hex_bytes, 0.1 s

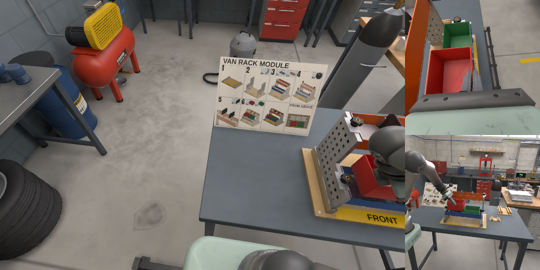R 520 489 207, 63 77 -10, -15 0 -99, 2. Base. Camera 681, 0 78 63, 100 0 0

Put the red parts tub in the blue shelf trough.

7ED800819800800800FEE800800800
